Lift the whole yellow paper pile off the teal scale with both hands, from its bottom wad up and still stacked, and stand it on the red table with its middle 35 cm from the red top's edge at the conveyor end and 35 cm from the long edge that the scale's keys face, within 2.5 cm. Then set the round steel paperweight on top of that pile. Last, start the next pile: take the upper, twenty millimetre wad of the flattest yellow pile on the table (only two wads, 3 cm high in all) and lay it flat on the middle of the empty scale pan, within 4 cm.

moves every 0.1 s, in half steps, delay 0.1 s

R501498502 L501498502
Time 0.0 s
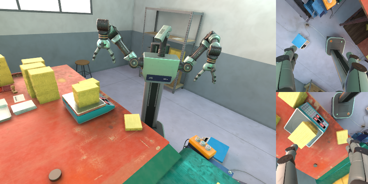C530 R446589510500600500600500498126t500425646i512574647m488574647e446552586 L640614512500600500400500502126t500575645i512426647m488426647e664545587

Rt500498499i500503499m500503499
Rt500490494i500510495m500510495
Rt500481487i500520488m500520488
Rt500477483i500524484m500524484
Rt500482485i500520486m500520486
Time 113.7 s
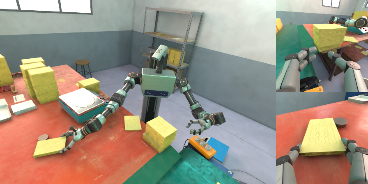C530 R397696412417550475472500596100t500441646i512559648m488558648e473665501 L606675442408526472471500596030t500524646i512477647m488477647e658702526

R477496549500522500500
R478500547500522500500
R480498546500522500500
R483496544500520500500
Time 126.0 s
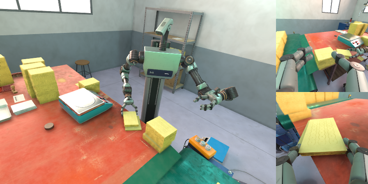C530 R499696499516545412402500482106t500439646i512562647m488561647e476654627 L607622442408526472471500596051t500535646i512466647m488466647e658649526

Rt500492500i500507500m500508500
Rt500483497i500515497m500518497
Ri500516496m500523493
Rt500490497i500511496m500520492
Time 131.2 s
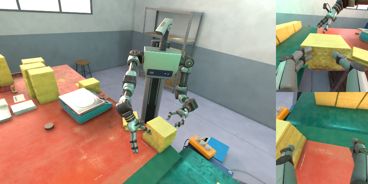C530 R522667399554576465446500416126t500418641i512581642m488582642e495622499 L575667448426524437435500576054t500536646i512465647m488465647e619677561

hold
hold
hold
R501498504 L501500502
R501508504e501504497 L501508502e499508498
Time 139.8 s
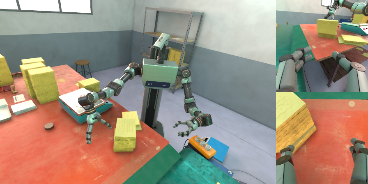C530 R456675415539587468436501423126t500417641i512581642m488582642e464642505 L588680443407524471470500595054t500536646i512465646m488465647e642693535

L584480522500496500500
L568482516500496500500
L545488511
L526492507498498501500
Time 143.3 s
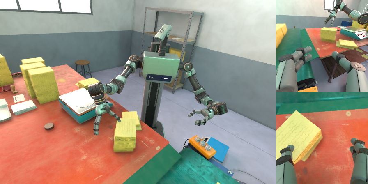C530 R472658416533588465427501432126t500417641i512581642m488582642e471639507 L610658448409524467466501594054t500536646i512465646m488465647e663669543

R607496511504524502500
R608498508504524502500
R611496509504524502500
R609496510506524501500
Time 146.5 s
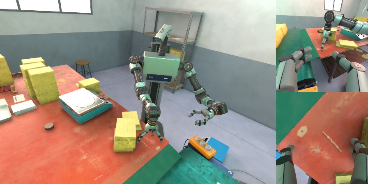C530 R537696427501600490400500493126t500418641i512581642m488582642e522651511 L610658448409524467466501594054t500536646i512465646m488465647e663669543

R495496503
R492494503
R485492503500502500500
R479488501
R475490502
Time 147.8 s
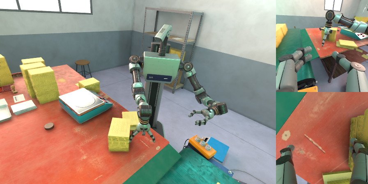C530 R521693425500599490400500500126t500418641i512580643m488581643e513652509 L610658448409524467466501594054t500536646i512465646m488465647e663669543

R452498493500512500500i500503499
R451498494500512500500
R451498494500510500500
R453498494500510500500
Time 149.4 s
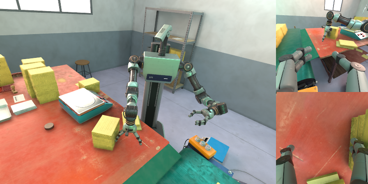C530 R500693421498599490401500517126t500418641i512581643m488581642e501650506 L610658448409524467466501594054t500536646i512465646m488465647e663669543

R463498502502508499500
R462498503500508500500
R463498502498508501500
R469498504500508500500
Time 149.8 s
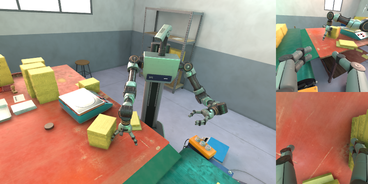C530 R492694421498600490403500522126t500418641i512582642m488581642e497649506 L610658448409524467466501594054t500536646i512465646m488465647e663669543

R474496505500506500500
R481496503500504500500i500503499
R488498503500504500500
R494498502
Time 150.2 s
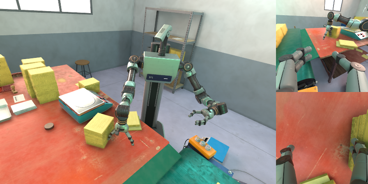C530 R488693421498600491403500526126t500418641i512582642m488581642e494649506 L610658448409524467466501594054t500536646i512465646m488465647e663669543

hold
hold
R502496503t500504503i500496503m500496503
R506492501t500512504i500487504m500488504
R513482498498500501500t500513504i500485504m500487504
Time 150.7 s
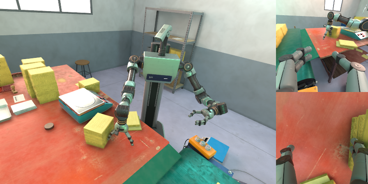C530 R487693421497600491404500527126t500418642i512582643m488581643e494648506 L610658448409524467466501594054t500536646i512465646m488465647e663669543

R519470497497502502500i500487502m500489502
R521450496494506502500t500503500i500489500m500488500
R518430495492510503500i500490500m500489500
R515410493491514504500t500503500i500495500m500495500
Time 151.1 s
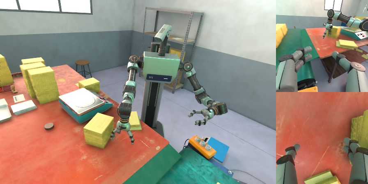C530 R491687420496599488404500529117t500431646i512564647m488565647e496647505 L610658448409524467466501594054t500536646i512465646m488465647e663669543

R510402493489516505500t500510500i500497500m500497500
R499400496486516504500t500506501i500497500m500497500
R488414500486514504500t500509502i500490501m500489501
R461434506487512506500t500502499i500499500m500499500
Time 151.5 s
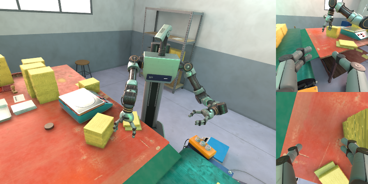C530 R493668419491598481408500539103t500438646i512558647m488558646e499643503 L610658448409524467466501594054t500536646i512465646m488465647e663669543

R435458514487508506500t500503499i500502500
R413478521487506506500
R401490524490506507500
R393496527490504507500
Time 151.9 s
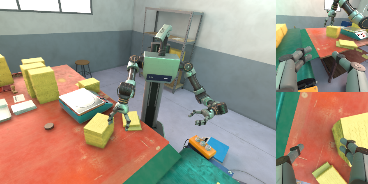C530 R481657421486595472411500546098t500441646i512557647m488556647e493645504 L610658448409524467466501594054t500536646i512465646m488465647e663669543

R390498526490504507500
R393500527489504505500
R393498527487504506500
R390498529488504508500
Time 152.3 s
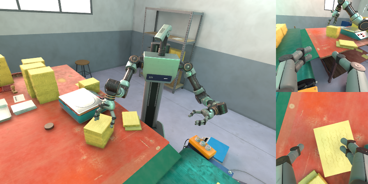C530 R458657425480592465413500549098t500442646i512557647m488557647e477650510 L610658448409524467466501594054t500536646i512465646m488465647e663669543

R394498528490504507500
R395500525490504507500
R393500527487506506500
R393502527487506506500
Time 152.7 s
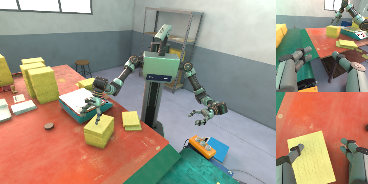C530 R435657431475587459414499551098t500442646i512557647m488557647e460651520 L610658448409524467466501594054t500536646i512465646m488465647e663669543

R396506527490506507500
R402516526493506507500
R407526525494506509500
R407536525494508509500
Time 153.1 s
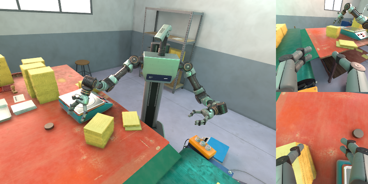C530 R412659436469583454416499555098t500442646i512557647m488557647e446649531 L610658448409524467466501594054t500536646i512465646m488465647e663669543

R407542525495508508500
R408544524495508508500
R410544523495510508500
R410544523497510509500
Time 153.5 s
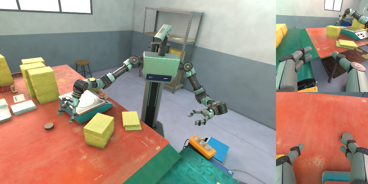C530 R392668440462579453420497559098t500442646i512557647m488557647e439647539 L609658448409524467466501594054t500536646i512465646m488465647e663669543

R408542524497510509500
R411542525495508508500
R414540522495508508500
R420538521495508508500
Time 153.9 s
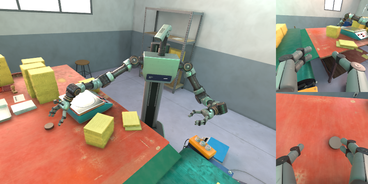C530 R372678445454576453424494565098t500442646i512557647m488557647e437645541 L609658448409524467466501594054t500536646i512465646m488465647e663669543

R434532516495508508500
R454522513497506507500
R473512510
R489504505
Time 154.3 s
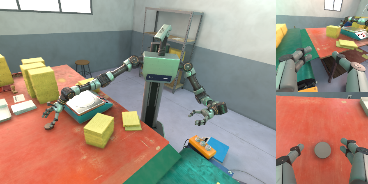C530 R357685448449572454428492569098t500442646i512557647m488557647e438642537 L609658448409524467466501594054t500536646i512465646m488465647e663669543

hold
hold
hold
hold
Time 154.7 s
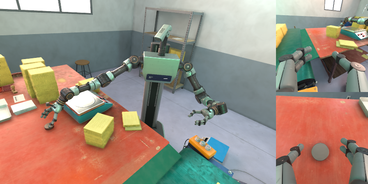C530 R355686449448572454428492569098t500442646i512557647m488557647e438641536 L609658448409524467466501594054t500536646i512465646m488465647e663669543

hold
R505496504
hold
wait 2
R504502502t500505500i500496500m500495500
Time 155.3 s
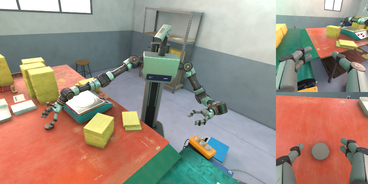C530 R355686449448572454428492569098t500442646i512557647m488557647e438642536 L609658448409524467466501594054t500536646i512465646m488465647e663669543

R504510502
R506520501i500496500m500495500
R508526502t500502500i500495500m500496500
R508530502
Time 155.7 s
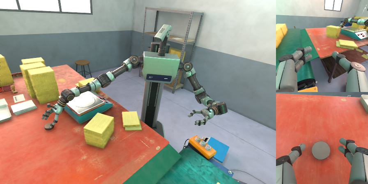C530 R356689449448572454428492569089t500446646i512553647m488552646e439642536 L609658448409524467466501594054t500536646i512465646m488465647e663669543

R507530503501500502500t500502500
R506524501t500499500i500499500
R504518502t500505500i500495500m500494500
R502510503t500502500i500499500m500499500
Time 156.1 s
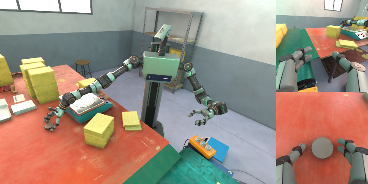C530 R357696449448572454428491569086t500447646i512550647m488550646e440644535 L609658448409524467466501594054t500536646i512465646m488465647e663669543

R502504503t500506500i500496500m500496500
Rt500501500i500502500m500502500
hold
Rt500499500i500502500
hold
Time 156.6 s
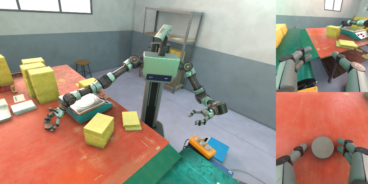C530 R357697449448572454428492569082t500450645i512549647m488549647e441644534 L610658448409524467466501594054t500536646i512465646m488465647e663669543

Rt500504500i500496500m500495500
Rt500505500i500495500
Rm500495500
Rt500504500i500495500m500495500
Ri500495500m500495500
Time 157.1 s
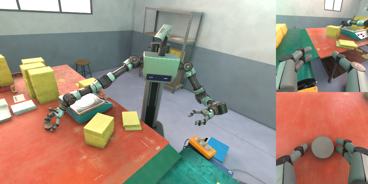C530 R357697449448572454428492569075t500453645i512545647m488545646e441644534 L610658448409524467466501594054t500536646i512465646m488465647e663669543

Rt500503500i500495500m500495500
Rt500503500i500495500m500495500
Rt500505500i500495500m500495500
Rt500505500i500495500m500495500
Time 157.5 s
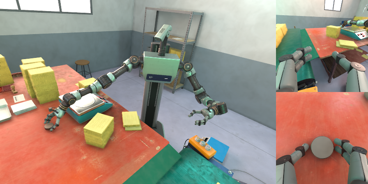C530 R357697449447572454428491569068t500456645i512539647m488542646e441644534 L610658448409524467466501594054t500536646i512465646m488465647e663669543

Rt500505500i500495500m500495500
Rt500505500i500495500m500495500
Rt500505500i500495500m500495500
Rt500505500i500495500m500499500
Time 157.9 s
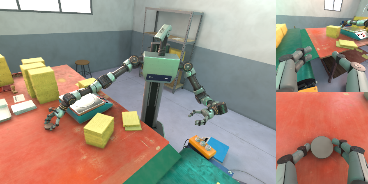C530 R357697449447572455428491569058t500462645i512534647m488541646e441644534 L610658448409524467466501594054t500536646i512465646m488465647e663669543

Rt500501500i500495500
Rt500511498i500491498m500491499
Rt500523494i500482495m500480497
Rt500533489i500474492m500473495
Rm500479495
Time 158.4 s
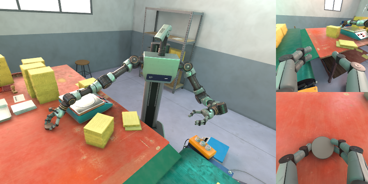C530 R357697449447572454428491569048t500467645i512528646m488535646e441644534 L610658448409524467466501594054t500536646i512465646m488465647e663669543

Rt500532488i500476493m500474494
hold
hold
R502496503
R501488502
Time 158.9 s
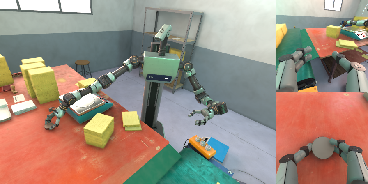C530 R357696449447572454428491569046t500468645i512528646m488535646e441644534 L610658448409524467466501594054t500536646i512465646m488465647e663669543

R499472503
R501456502
R502446503
R505446504
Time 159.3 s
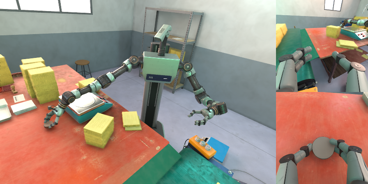C530 R357692449448572455428491569046t500469644i512528646m488536647e439644536 L609658448409524467466501594054t500536646i512465646m488465647e663669543

R504458502
R501472502
hold
hold
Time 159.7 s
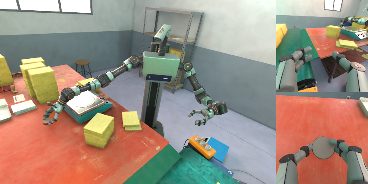C530 R357685449448572455428491569046t500469644i512528646m488536647e438643538 L609658448409524467466501594054t500536646i512465646m488465647e663669543

hold
R513488501
R526482500
R546474497
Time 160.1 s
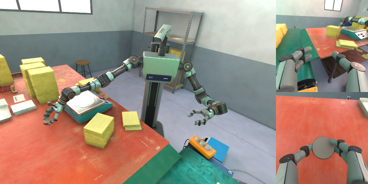C530 R358684448448572454428491569046t500469644i512528646m488536647e438643538 L609658448409524467466501594054t500536646i512465646m488465647e663669543

R562468493
R577460490500498500500
R589454487
R595452488500496500500
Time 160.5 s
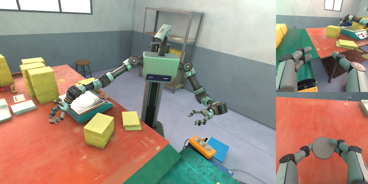C530 R372678446448572454428491568046t500469644i512528646m488536647e437648544 L609658448409524467466501594054t500536646i512465646m488465647e663669543

R597452487
R598452486499496498500
R600452485
R600452485500496500500
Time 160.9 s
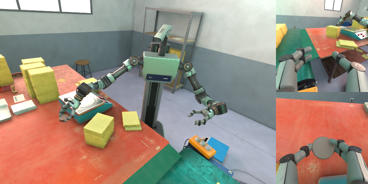C530 R393669443449572453426492567046t500469644i512528646m488536647e439651545 L609658448409524467466501594054t500536646i512465646m488465647e663669543

R600454485500492500500
R598458486500486500500
R600458485500480500500
R599464488500474500500
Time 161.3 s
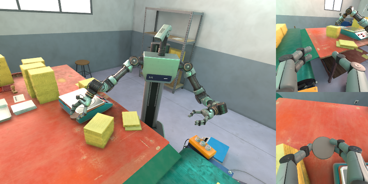C530 R414661439453572449421491561046t500469644i512528646m488536647e445656540 L609658448409524467466501594054t500536646i512465646m488465647e663669543

R598468489500470500500t500530489i500475491m500472492
R595474488499466498500
R592480488499464498500
R582492490500466500500
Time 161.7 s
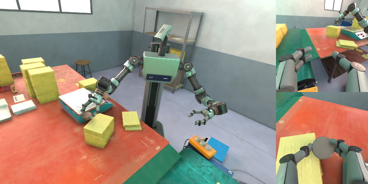C530 R435655436466572440409492542046t500469644i512528646m488536647e451659536 L610658448409524467466501594054t500536646i512465646m488465647e663669543

R573500491500468500500
R558508493500474500500
R542514494498482501500
R525518498499488498500
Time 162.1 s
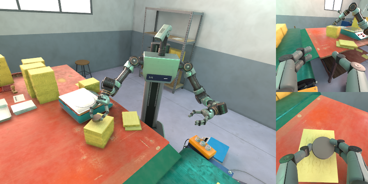C530 R449657433479572434403491522046t500469644i512528646m488536647e456663535 L610658448409524467466501594054t500536646i512465646m488465647e663669543

R513520501
R505514504500498500500
R502510503
R499504503
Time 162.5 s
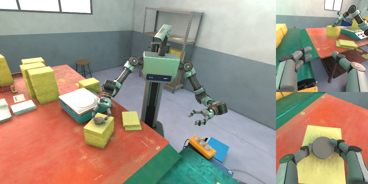C530 R452661433482572433402492518046t500469644i512528646m488536647e458665537 L610658448409524467466501594054t500536646i512465646m488465647e663669543

R499502503
hold
hold
hold
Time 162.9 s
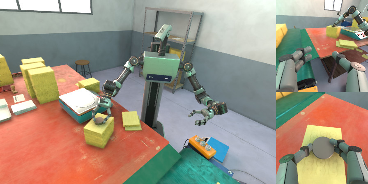C530 R452661433481572433402491518046t500469644i512528646m488536647e458666537 L610658448409524467466501594054t500536646i512465646m488465647e663669543

hold
R499506503t500523493i500481494m500479495
R498508501501498497500t500508499i500493499m500493499
R497508502t500499500i500501500m500501500
Rt500498500i500502500m500502500
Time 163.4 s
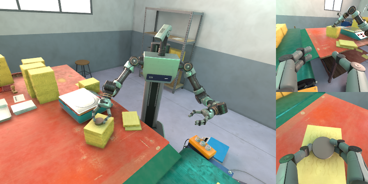C530 R452662433482571432402491517047t500468645i512528646m488536647e457666538 L610658448409524467466501594054t500536646i512465646m488465647e663669543

R498498501t500497499i500504500m500503500
R498492501t500497500i500506501m500504500
R500480500t500488500i500520500m500511500
R501470502t500481501i500529499m500519500
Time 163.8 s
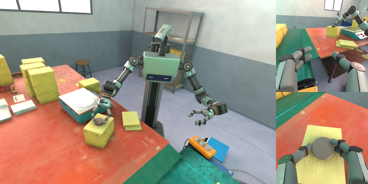C530 R452662433483572433402492517053t500465644i512530646m488540647e457665537 L610658448409524467466501594054t500536646i512465646m488465647e663669543

R502464503t500478501i500529499m500523500
R499466503t500473501i500526500m500521501
R498474501t500473497i500524497m500525494
R499484503t500472491i500525491m500528487
